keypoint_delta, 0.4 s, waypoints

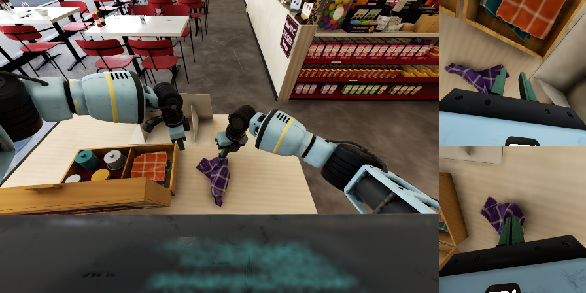R 18 550 399, -27 96 3, 91 24 34, 2. L -151 483 396, -1 100 0, -30 -1 96, 27. Base. Head 0 52. Camera 625, 0 78 62, 100 0 0

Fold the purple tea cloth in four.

R542495497489495498480495497 L532520509510500504489500500 E499500
